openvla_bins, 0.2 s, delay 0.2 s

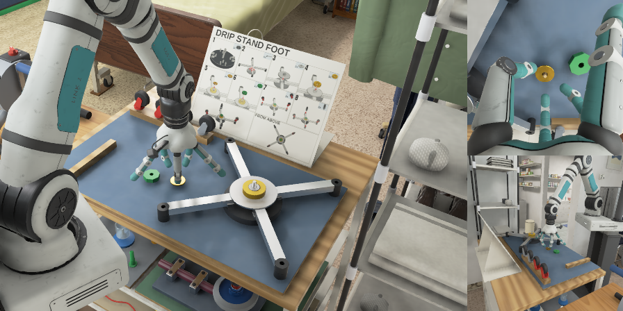R -146 37 1307, -5 78 62, -11 -62 77, 56, tips 0 -36 147, 108 -35 133, 21 29 147, -21 29 146, -113 -37 129. Base. Camera 908, 5 -78 -62

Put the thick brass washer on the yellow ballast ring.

127 134 133 128 128 128 76 128 133 128 128 128 128 124 124 128 130 125 128 128 128 128 128 128 128
